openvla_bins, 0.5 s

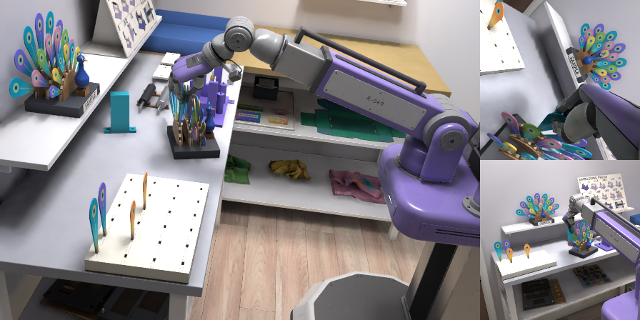R -145 -159 1313, -19 59 78, -96 3 -26, 0, tips 15 40 122, 24 54 121, 5 55 123, -8 29 64, -17 31 56. Base. Camera 698, 11 -85 -51

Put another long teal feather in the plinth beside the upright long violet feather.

128 129 126 128 128 128 41 128 121 128 128 135 130 128 134 128 128 128 132 128 128 132 128 128 128
